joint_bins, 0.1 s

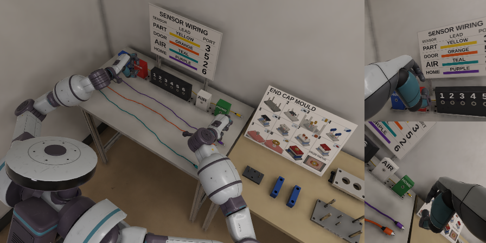R joints 125 65 -80 124 32 -74 58, 796 -298 135, 46 -24 -86, 89 7 45, 11, tips 24 35 134, 26 79 136, 8 54 93. L joints 85 55 -32 121 21 -67 77, 840 282 176, 67 -24 -70, -73 -39 -56, 12, tips 24 -35 133, 26 -79 135, 8 -55 93. Torso joints 270. Base. Camera 52 -507 1183, 51 31 -80, 57 -82 5

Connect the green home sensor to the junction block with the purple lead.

127 128 127 127 128 129 128 19 128 129 127 129 126 127 128 128 126 132 135 123 125 133 131 116 23 129 128 128 129 130 128 128 127 127 127 128 128 128
